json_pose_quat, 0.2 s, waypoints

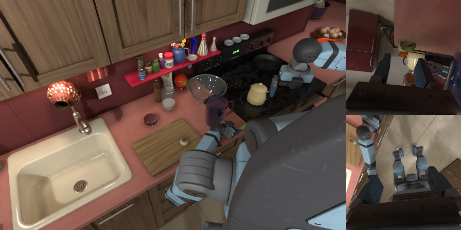R 432 16 501, 0 0 -100, 0 -100 0, 94. L 621 138 45, 62 -57 -53, 68 73 0, 50. Camera -252 268 1036, 66 18 -72, 23 -97 -3
{"right": {"position": [0.432, 0.016, 0.501], "rotation": [0.000, -1.000, 0.000, 0.000], "gripper": 0.094}, "left": {"position": [0.621, 0.138, 0.045], "rotation": [0.451, 0.320, 0.815, -0.176], "gripper": 0.050}}

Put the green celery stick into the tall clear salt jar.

{"left": {"position": [0.621, 0.138, 0.031], "rotation": [0.451, 0.320, 0.814, -0.175]}}
